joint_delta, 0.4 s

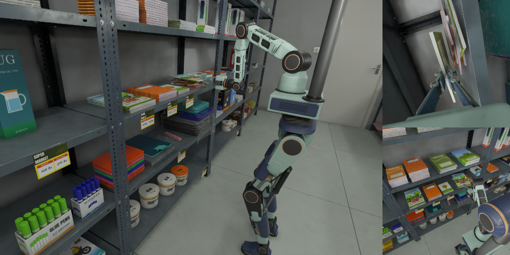R joints 18 61 -14 114 -22 -90 104, 654 -217 1007, 100 -4 0, 0 1 -100, 7. Torso joints 423. Base. Camera -66 1200 1263, 45 -81 -38, -86 -51 5

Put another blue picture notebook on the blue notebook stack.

R487501516517515476476493 B500500500
